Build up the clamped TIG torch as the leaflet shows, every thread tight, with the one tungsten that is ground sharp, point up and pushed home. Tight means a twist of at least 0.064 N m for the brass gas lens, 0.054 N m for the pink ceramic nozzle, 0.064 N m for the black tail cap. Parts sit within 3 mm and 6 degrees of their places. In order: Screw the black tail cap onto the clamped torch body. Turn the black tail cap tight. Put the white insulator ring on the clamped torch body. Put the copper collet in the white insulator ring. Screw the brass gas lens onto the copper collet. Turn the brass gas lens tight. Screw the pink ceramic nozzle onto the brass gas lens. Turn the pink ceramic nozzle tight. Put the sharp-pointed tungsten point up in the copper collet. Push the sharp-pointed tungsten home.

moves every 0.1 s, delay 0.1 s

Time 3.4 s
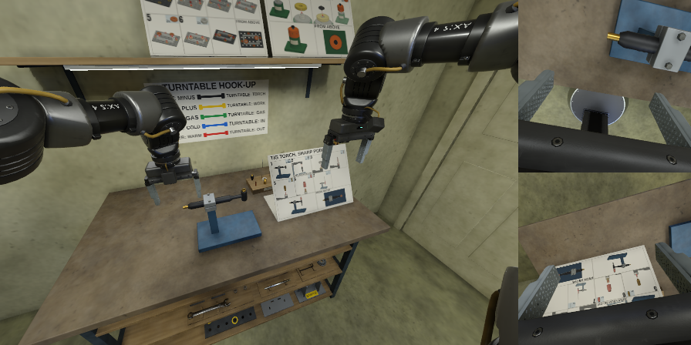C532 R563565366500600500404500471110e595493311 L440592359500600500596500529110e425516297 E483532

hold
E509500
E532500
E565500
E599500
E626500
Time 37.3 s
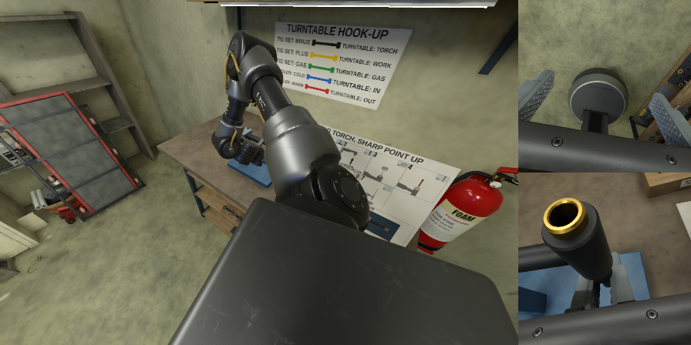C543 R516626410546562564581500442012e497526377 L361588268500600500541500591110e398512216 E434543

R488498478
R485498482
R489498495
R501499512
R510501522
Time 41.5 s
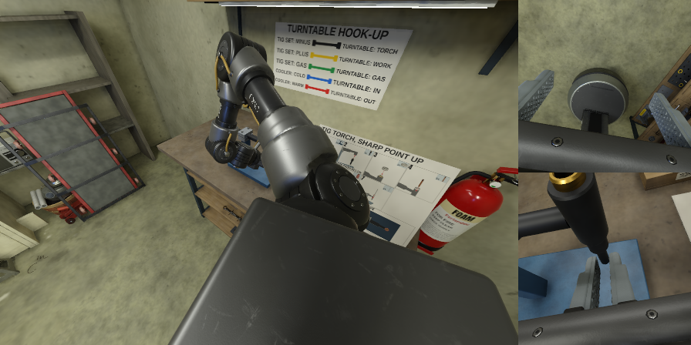C543 R513626406546562564581500442013e492526376 L361588269500600500541500591110e398512217 E434543

R510502505
R499501488
R488499478
R485498482
R489498495
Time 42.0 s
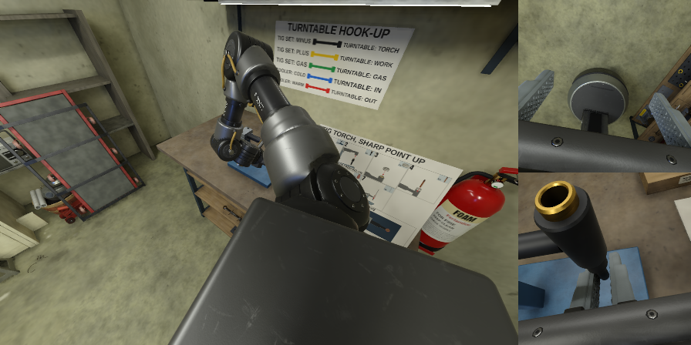C543 R515626406546562564582500442012e494526375 L361588268500600500541500591110e398512216 E434543

R502498513
R512500523
R515501518
R510502505
R499501489
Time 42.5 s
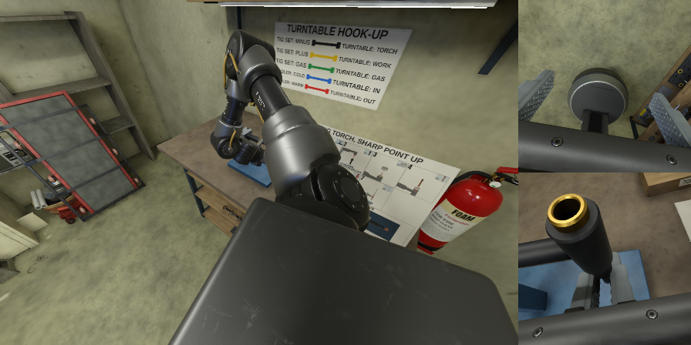C543 R515626410546562564581500442012e497526377 L361588268500600500541500591110e398512217 E434543

R488499478
R485498482
R489498494
R502498512
R512500523
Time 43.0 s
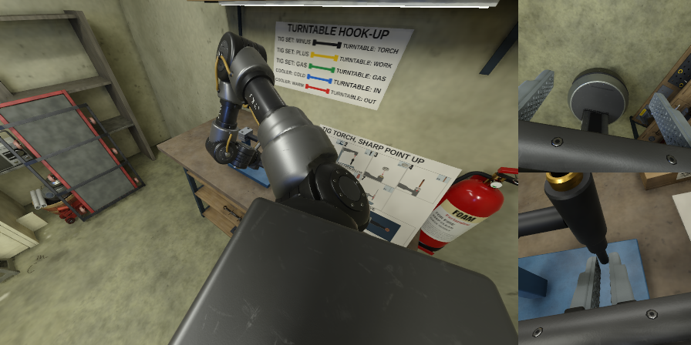C543 R512626405546561564581500442012e491526375 L361588268500600500541500591110e399512217 E434543

R515501519
R510502505
R499501488
R488499478
R485498483
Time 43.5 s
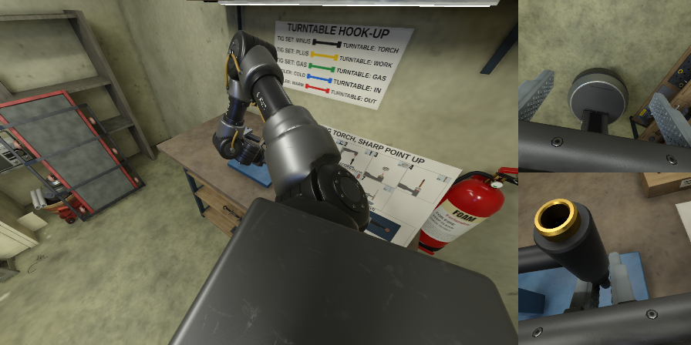C543 R516626408546561564582500442012e496526376 L361588268500600500541500591110e398512216 E434543

R489498496
R502499513
R512501523
R515501519
R511502506
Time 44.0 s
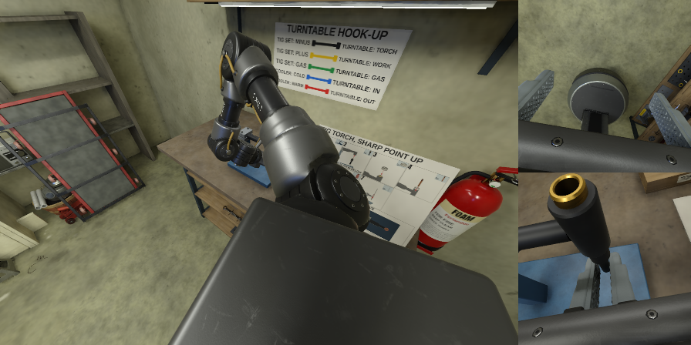C543 R514626409546561564581500442012e495526377 L361588269500600500541500591110e398512217 E434543

R499501489
R488499478
R485498482
R489498495
R502499512
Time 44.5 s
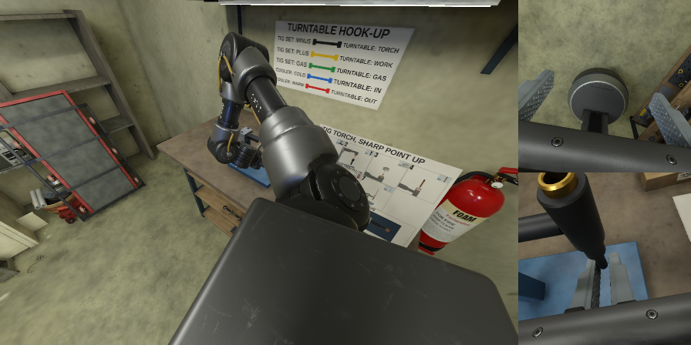C543 R513626405546561564582500442012e492526375 L361588268500600500541500591110e398512216 E434543

R512501523
R515501520
R510501505
R499501488
R489500479
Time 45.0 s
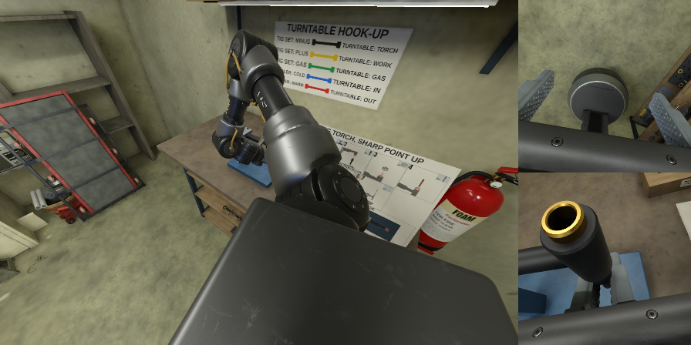C543 R516626410546562564581500442012e497526376 L361588268500600500541500591110e398512216 E434543

R486499483
R489498495
R502499512
R512500522
R515501519
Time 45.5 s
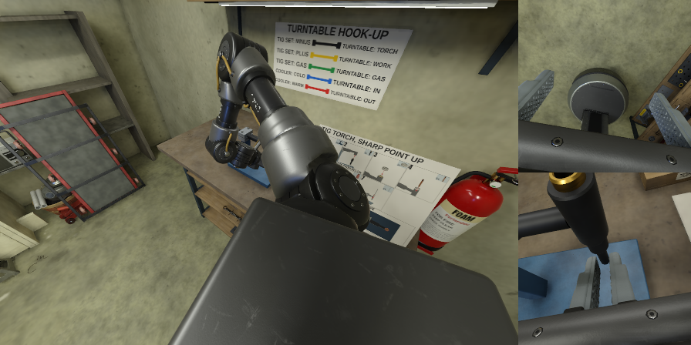C543 R513626407546561564581500442013e493526376 L361588269500600500541500591110e398512217 E434543

R510501505
R499501488
R488499478
R485499482
R489498495
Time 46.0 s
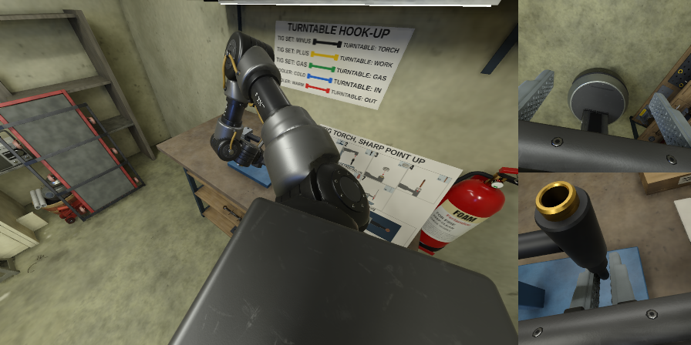C543 R514626406546562564582500442012e494526375 L361588268500600500541500591110e398512216 E434543

R501499511
R510501521
R510501520
R504501511
hold
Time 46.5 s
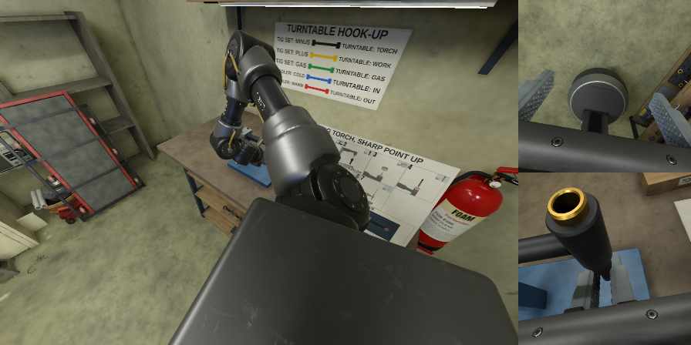C543 R515626410546562564581500442013e496526377 L361588268500600500541500591110e398512217 E434543

hold
hold
R500500501
R501500500
hold
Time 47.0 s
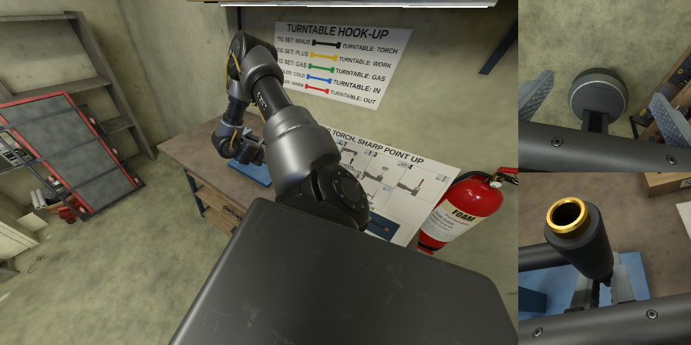C543 R515626410546561564581500442012e497526377 L361588268500600500541500591110e398512217 E434543

hold
hold
R500500500500500500488
hold
hold
R500500500
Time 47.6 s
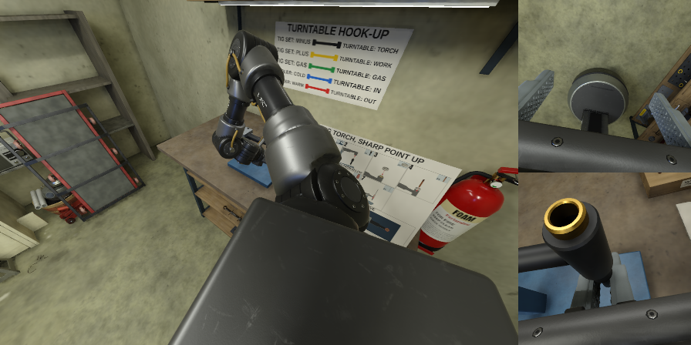C543 R516626410546561564582500442009e498526377 L361588268500600500541500591110e398512217 E434543

R500500501500499500500
R498500501500492500500
R497500502500485500500
R496500503500480500500
R496500502500478500500
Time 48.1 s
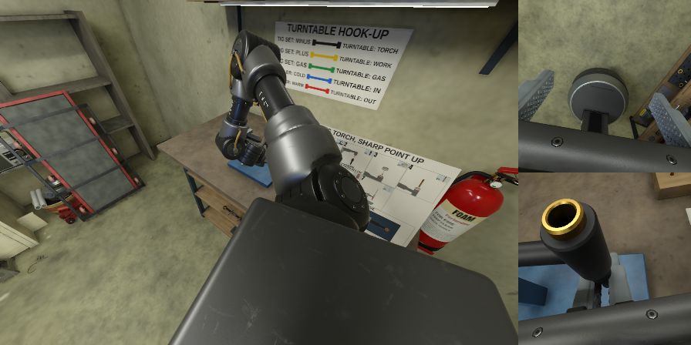C543 R515626410537561570588500453009e499526377 L361588268500600500541500591110e398512217 E434543

R496501502500478500500
R495501501499479501500
R496501501498479501500e556495506
R497501501499480500500e572497505
R498501501499487500500
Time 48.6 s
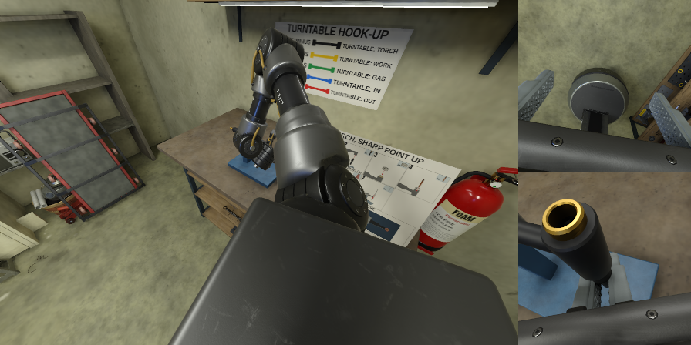C543 R513626411510561578599500487009e514525380 L361588268500600500541500591110e398512217 E434543

R499501500500494500500
hold
hold
hold
R500501500499500500510
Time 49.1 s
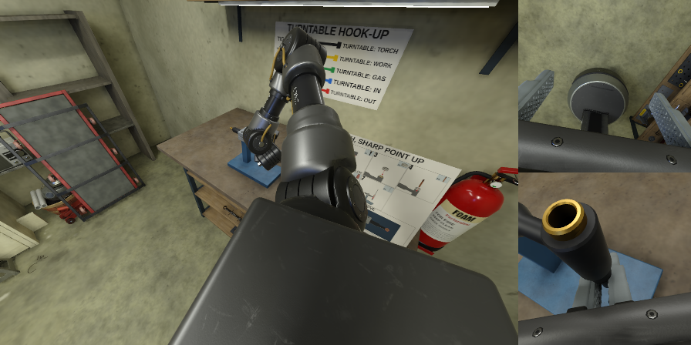C543 R513626411503561579600500496009e527525381 L361588268500600500541500591110e398512217 E434543

R500501500499500500503
R502500501500504500500
R503501501500512500500
R503500499500518500500
R503499499500521500500
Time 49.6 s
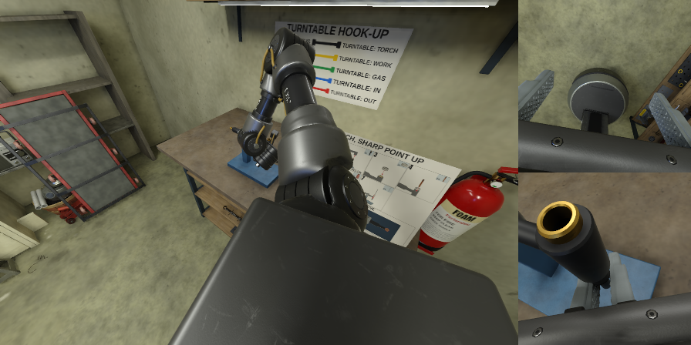C543 R513626411511561578599500486012e520525380 L361588268500600500541500591110e398512216 E434543

R504499498500521500500
R505500498500521500500
R505500498500521500500
R504500498500521500500
R504499497500517499500
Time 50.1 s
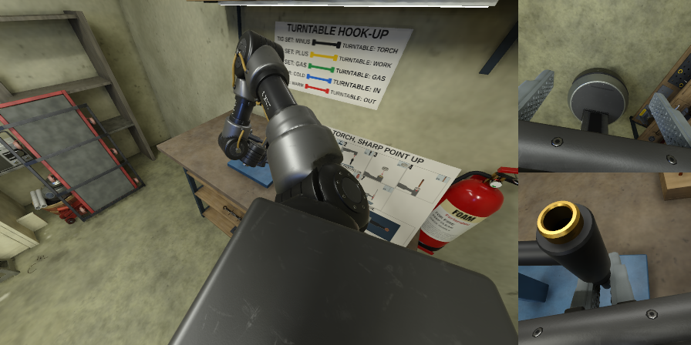C543 R515626411538562569588501452012e501526378 L361588268500600500541500591110e398512216 E434543

R505499498
R501500492
R492500483
R487500480
R486499488500500500500
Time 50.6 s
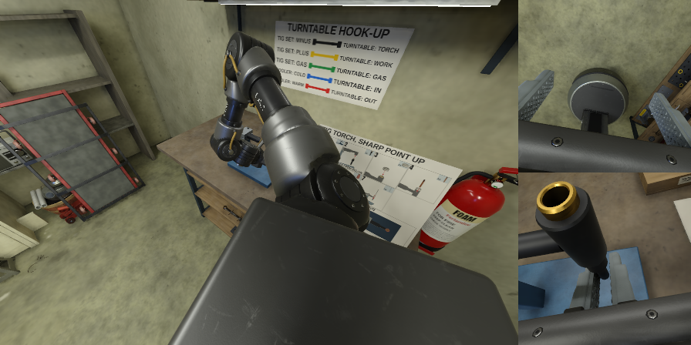C543 R514626406546562564582500442012e495526376 L361588268500600500541500591110e398512216 E434543

R494498503
R508499519
R514500522
R514501514
R505502498
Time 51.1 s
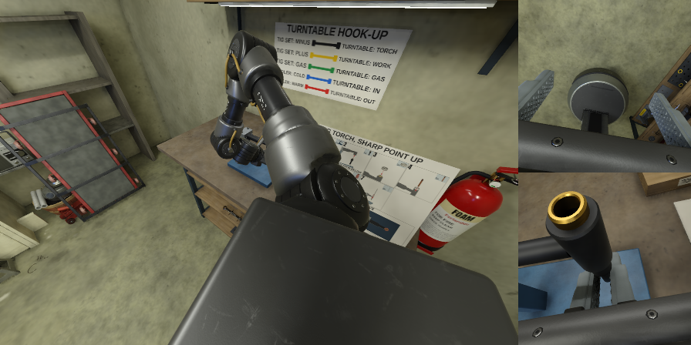C543 R515626410546562564581500441012e497526377 L361588268500600500541500591110e398512217 E434543

R493500482
R486499479
R486497488
R494498503
R507500517
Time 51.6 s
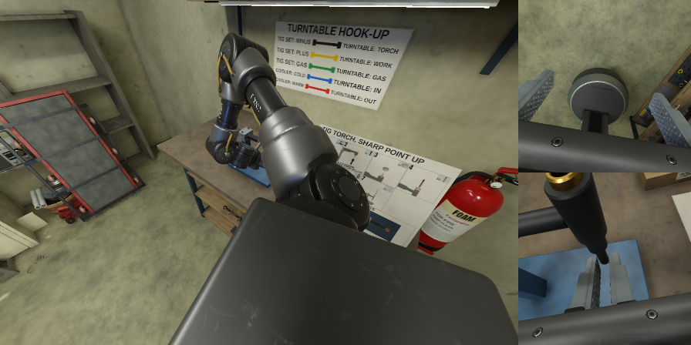C543 R512626405546561564581500442012e492527376 L361588268500600500541500591110e398512217 E434543

R512500521
R510501513
hold
R501500500
R500499499
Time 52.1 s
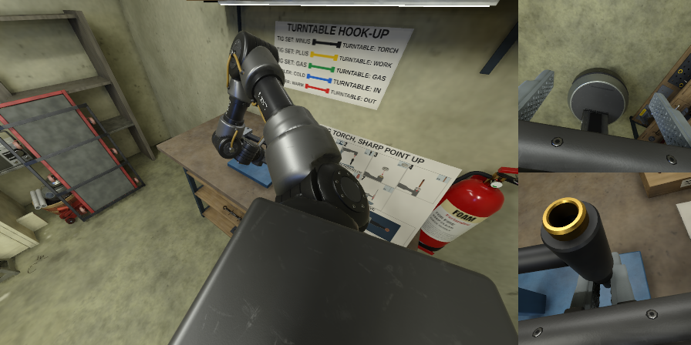C543 R516626410546562564581500442012e498526377 L361588268500600500541500591110e398512216 E434543

hold
hold
hold
hold
R500500499500500500488
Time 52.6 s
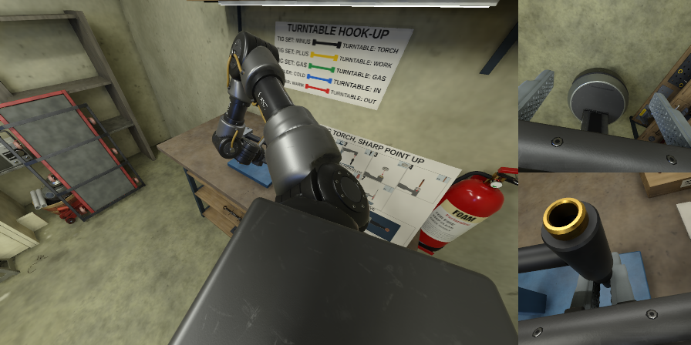C543 R516626410546561564581500442012e498526377 L361588268500600500541500591110e398512216 E434543

hold
hold
hold
R499499501500496500500
R498500502500488500500
R497500503500481500500
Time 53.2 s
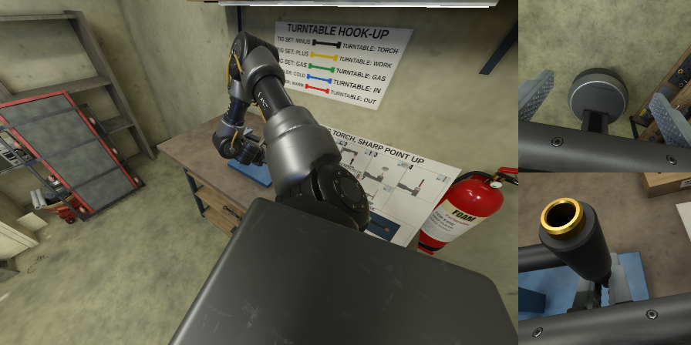C543 R516626410545562565582500443009e499526377 L361588268500600500541500591110e398512216 E434543

R496500502500478500500
R496500502500479500500
R496500501500479500500
R496500501500479500500
R496499501499479500500
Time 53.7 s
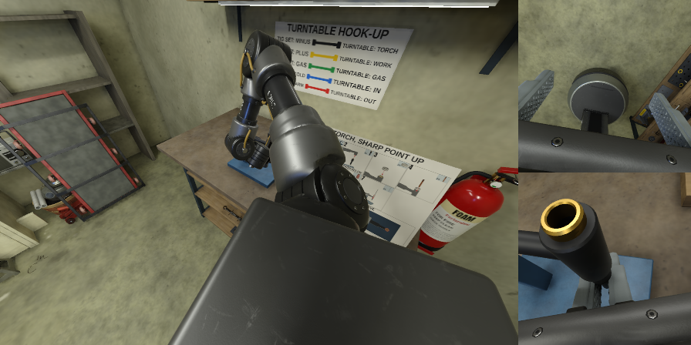C543 R514626411521561576596500474009e508526379 L361588268500600500541500591110e398512216 E434543

R497500500499483500500
hold
hold
R500500500500499500500
hold
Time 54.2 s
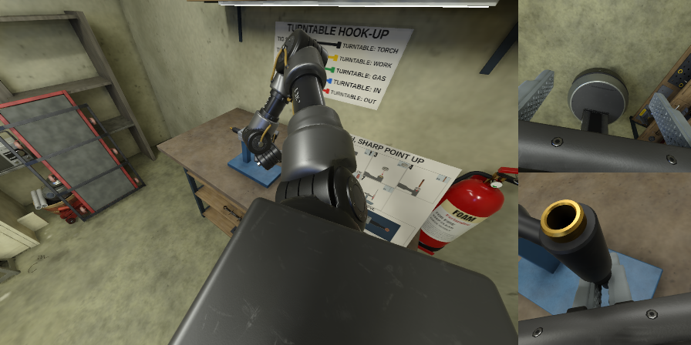C543 R513626411504561579600500495009e528526381 L361588268500600500541500591110e398512217 E434543

hold
R500500500500499500524
hold
hold
hold
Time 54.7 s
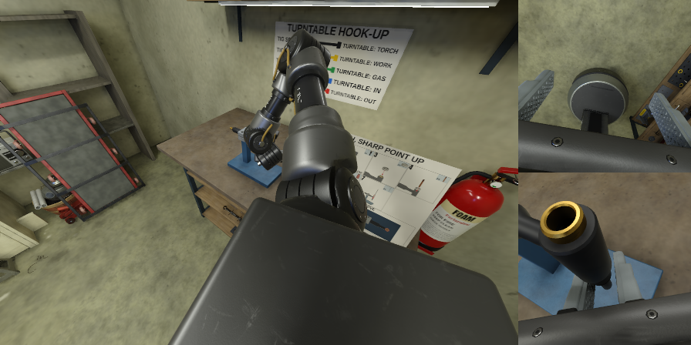C543 R513626412503561579600500496029e530526381 L361588268500600500541500591110e398512216 E434543

R500500498499500500500
R499501494498501500500
R499502489496501500500
R499504480490503501500
R500505472483505501500e516484494
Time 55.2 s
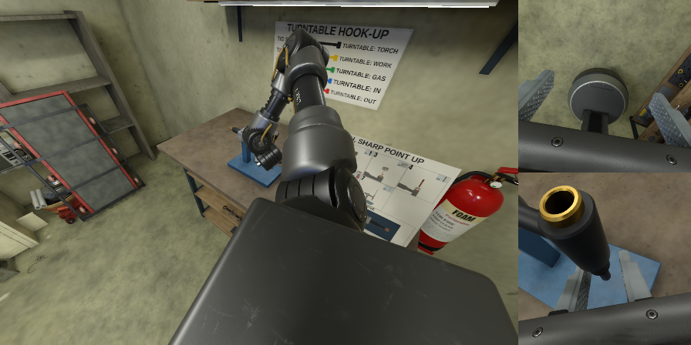C543 R513627408504564576600500495033e529526381 L361588268500600500541500591110e398512216 E434543

R505501466479509502500
R510494466479512503500
R518484475482515503500
R525475488486517503500e528460475
R532465505489519503500e532452466
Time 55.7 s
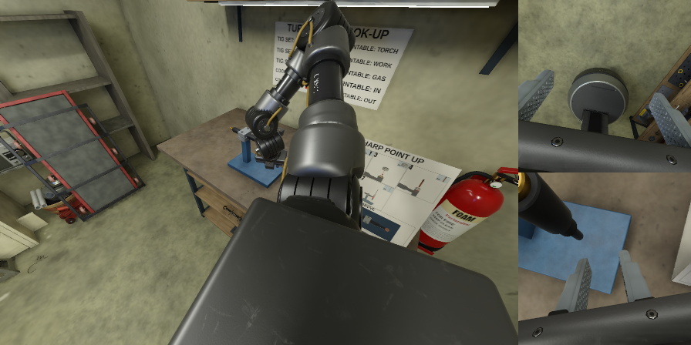C543 R517624394512585550597500476033e539515375 L361588268500600500541500591110e398512217 E434543

R537458520489518503500e537454460
R538455533489515504500e539465461
R537458540489512505500e531478470
R538463546489510506500e521489482
R539469549489508506500
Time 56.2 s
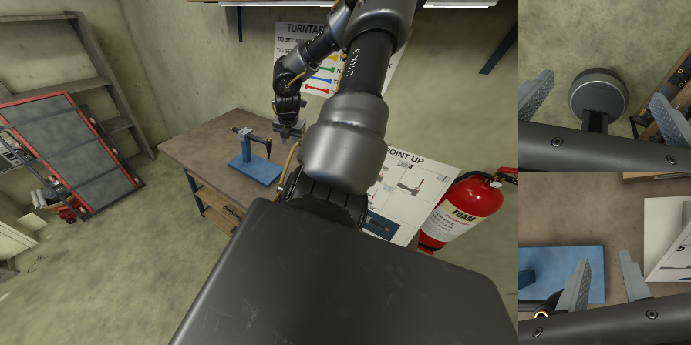C543 R535604408516594530588500452033e556496358 L361588268500600500541500591110e398512217 E434543

R543478547491506505500
R549485544492505505500
R557497536495505504500
R563508527497505502500
R565521516498505501500
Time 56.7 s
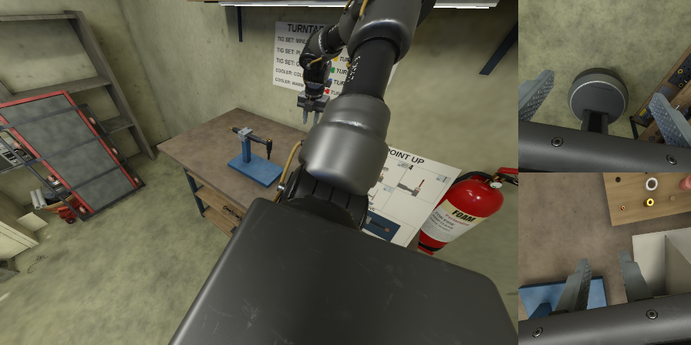C543 R560597429510598515583500444033e561500359 L361588268500600500541500591110e398512216 E434543

R563530507499504500500e516527508
R559540500500504500500e519529506
R552547495500505499500
R537550494
R523549495501503500500
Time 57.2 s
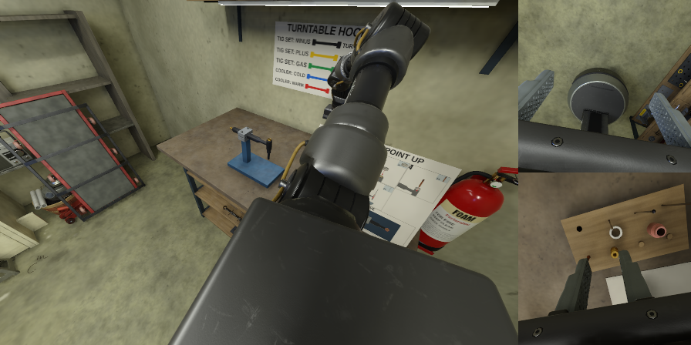C543 R589614431510599512578500438033e569515364 L361588268500600500541500591110e398512217 E434543

R510541498
R503530499
R500515499500500499500
hold
hold
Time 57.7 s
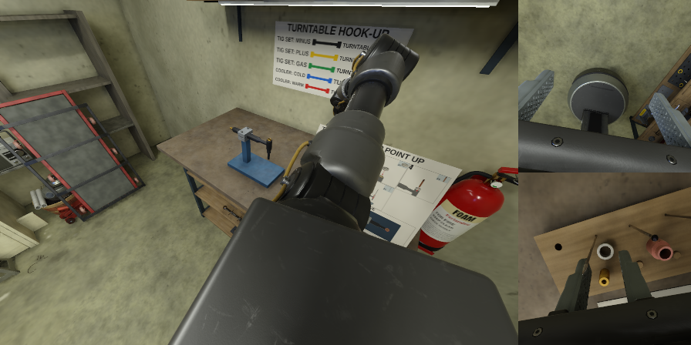C543 R593630430510599512577500437033e573527367 L361588268500600500541500591110e398512216 E434543

hold
hold
R499505500
R499511500
R499518499
R500522499
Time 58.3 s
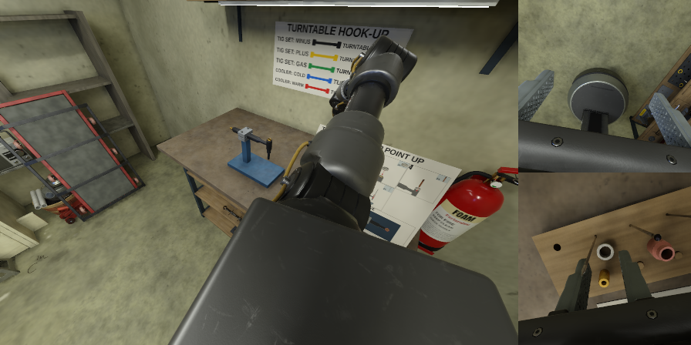C543 R592632430510599512577500437033e572528367 L361588268500600500541500591110e398512217 E434543

R499523500501500500500
R500520500
R500514500
R500508500
hold
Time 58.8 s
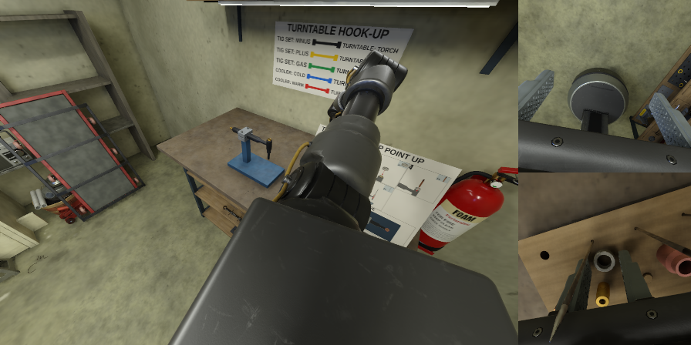C543 R592642430510599513577500436033e572535369 L361588268500600500541500591110e398512216 E434543

hold
hold
hold
R500500500500500500467
hold
hold
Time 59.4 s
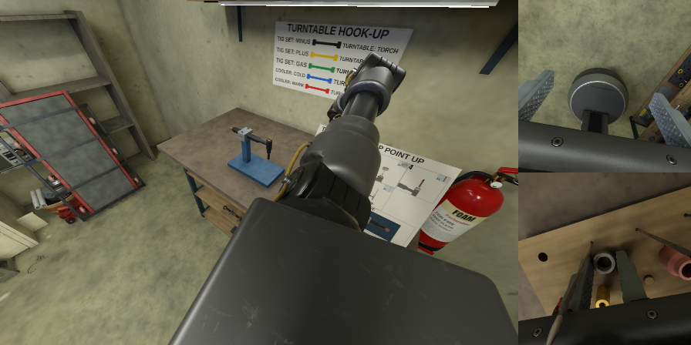C543 R592642430510599513577500436024e572535369 L361588268500600500541500591110e398512216 E434543

hold
R500498499
R500491499
R499481500
R497467502
R493455504
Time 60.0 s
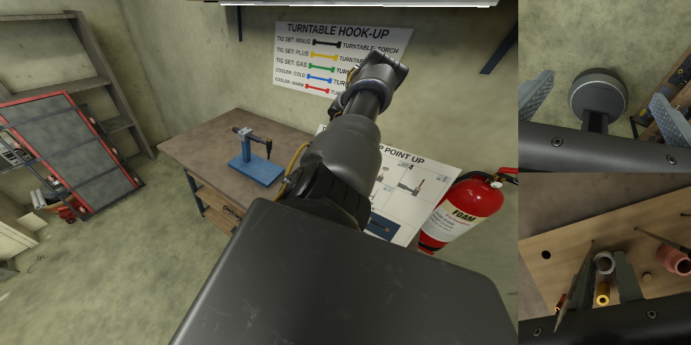C543 R592639430510599513577500436023e572533369 L361588268500600500541500591110e398512216 E434543

R483445507
R471441509
R458442508
R450448502
R443454494
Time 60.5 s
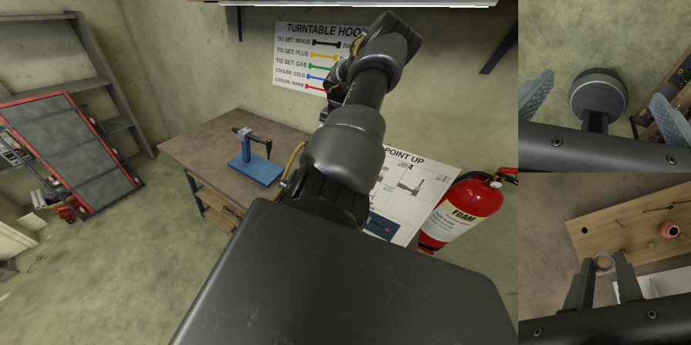C543 R582613434510599513577500436023e567516366 L361588268500600500541500591110e398512216 E434543

R440461485
R438469477
R436476472
R435483468
R435488466
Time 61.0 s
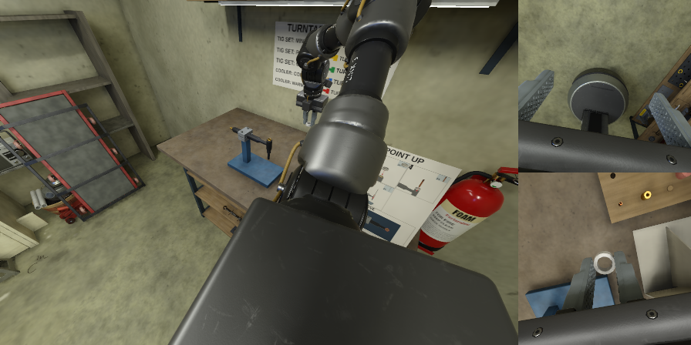C543 R552595426510599513577500436023e559500360 L361588268500600500541500591110e398512217 E434543

R436493465
R438497466
R445502470
R455506475
R471512483
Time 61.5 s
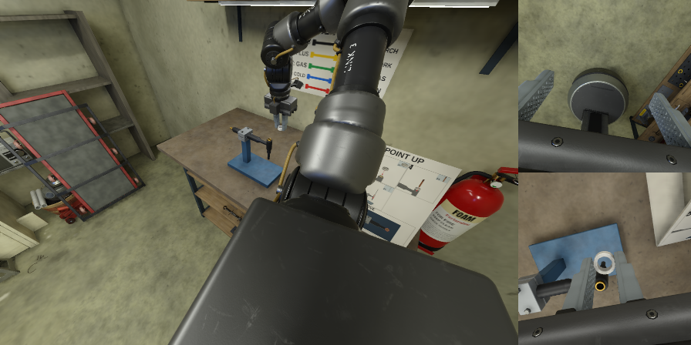C543 R521591410511599513577500437023e550493358 L361588268500600500541500591110e398512217 E434543

R484514490
R494510496
R498504499
hold
hold
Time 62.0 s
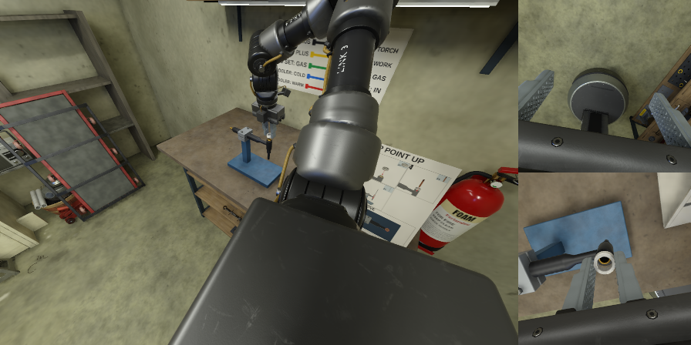C543 R512596405510599513577500436023e547495361 L361588268500600500541500591110e398512216 E434543

hold
R500501499
R499502499
R499504500500500499500
R499505500
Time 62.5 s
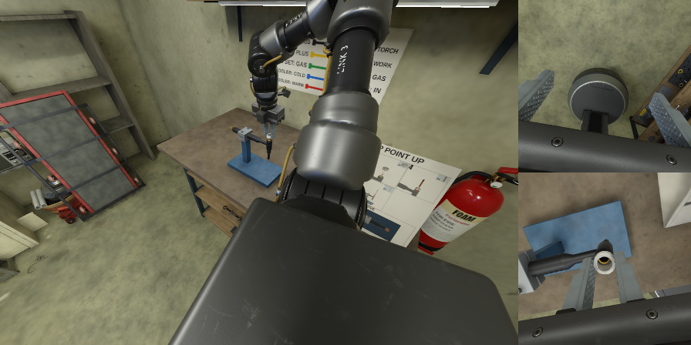C543 R512596405510599513577500436023e547495361 L361588268500600500541500591110e398512216 E434543

R500506500
R500505500
R501505500
R500506499
R500505499
